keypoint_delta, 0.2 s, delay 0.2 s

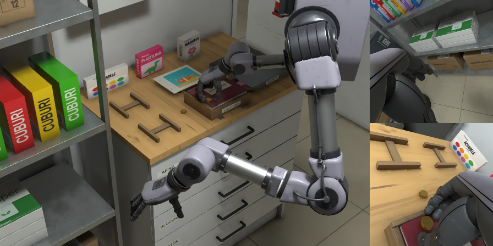R 90 1165 1745, 1 100 -1, -97 1 22, 29, tips 15 25 124, 22 69 126, 5 69 126, -11 40 66, -27 37 59. L -74 1060 1041, 0 100 0, 98 0 -19, 96, tips 15 12 123, 26 -105 124, 5 -106 125, -16 -106 122, -40 -102 103. Base. Camera 1239, 0 59 81, 100 0 0

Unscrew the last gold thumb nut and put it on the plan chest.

R500498499471501462522500538t500500500i500500500m500500500r500500500l500501500 L499500500
